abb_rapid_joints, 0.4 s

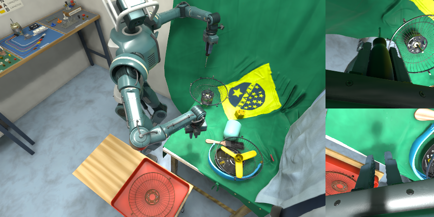R joints 42 66 -56 112 70 -87 115, 388 -326 876, -1 -1 -100, 96 28 -1, 18. L joints 85 52 -75 105 -89 101 80, 449 233 1047, 0 -1 -100, 45 -89 1, 29. Torso joints 432. Base. Camera 328 -888 1820, -11 61 -78, 99 14 -4
T_ROB_R: MoveAbsJ [42.3,66.2,-56.2,111.9,69.8,-87.2,114.8], vmax, fine, tool0;
T_ROB_R: g_MoveTo 18.1;
T_ROB_L: MoveAbsJ [85.4,51.6,-75.3,105.5,-89.4,101.0,80.4], vmax, fine, tool0;
T_ROB_L: g_MoveTo 29.4;
Set_torso [431.8];
Set_base [0.0,0.0,0.0];

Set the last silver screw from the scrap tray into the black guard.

T_ROB_R: MoveAbsJ [29.7,83.4,-54.7,108.0,76.3,-69.6,125.7], vmax, fine, tool0;
T_ROB_L: MoveAbsJ [85.5,51.6,-75.3,105.5,-89.4,101.0,80.4], vmax, fine, tool0;
T_ROB_L: g_MoveTo 0.0;
